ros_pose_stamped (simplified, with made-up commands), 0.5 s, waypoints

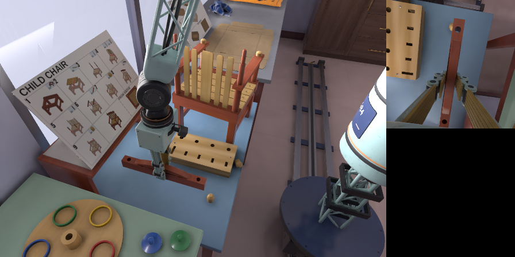R 742 340 134, 2 2 -100, -2 100 2, 27. Base. Camera 479 778 819, 24 -68 -70, -94 -33 0
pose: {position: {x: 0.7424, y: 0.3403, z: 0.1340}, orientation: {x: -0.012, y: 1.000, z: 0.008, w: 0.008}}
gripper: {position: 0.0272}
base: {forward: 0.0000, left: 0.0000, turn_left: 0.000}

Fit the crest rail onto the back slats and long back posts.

pose: {position: {x: 0.7207, y: 0.2245, z: 0.2864}, orientation: {x: -0.001, y: 1.000, z: -0.001, w: 0.000}}
gripper: {position: 0.0166}
base: {forward: -0.0001, left: 0.0000, turn_left: 0.000}
